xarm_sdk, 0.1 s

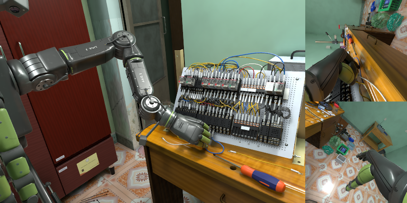R 521 32 295, 0 0 -100, 100 0 0, 96, tips 15 -12 123, 21 106 124, 4 106 125, -13 107 122, -28 104 102. L 456 527 13, 23 66 -72, -97 24 -10, 0, tips 21 -44 80, 17 -48 125, 6 -43 75, -10 -40 66, -22 -39 59. Camera 767 28 425, -68 63 -38, 71 69 -12
right.set_servo_cartesian([521.5, 31.8, 295.2, -179.9, 0.1, 89.9])
right.set_gripper_position(850)
right.move_thumb(14.9, -12.0, 123.1)
right.move_index(21.1, 105.6, 124.2)
right.move_middle(3.9, 106.3, 125.3)
right.move_ring(-12.6, 106.7, 121.6)
right.move_little(-28.2, 104.3, 102.2)
left.set_servo_cartesian([455.8, 527.5, 12.8, -172.3, 43.5, -98.3])
left.set_gripper_position(0)
left.move_thumb(21.4, -43.9, 80.3)
left.move_index(17.2, -47.7, 124.5)
left.move_middle(6.3, -43.1, 74.8)
left.move_ring(-10.2, -40.1, 66.0)
left.move_little(-22.1, -39.1, 59.4)

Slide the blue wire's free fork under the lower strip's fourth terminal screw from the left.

right.set_servo_cartesian([521.6, 31.9, 295.2, -179.9, 0.1, 89.9])
left.set_servo_cartesian([459.9, 522.5, 11.6, -172.5, 43.0, -101.6])
left.move_thumb(21.4, -44.0, 80.2)
left.move_index(16.4, -49.4, 125.0)
left.move_middle(6.3, -43.2, 75.2)
left.move_ring(-10.1, -39.7, 66.4)
left.move_little(-22.2, -38.6, 59.4)
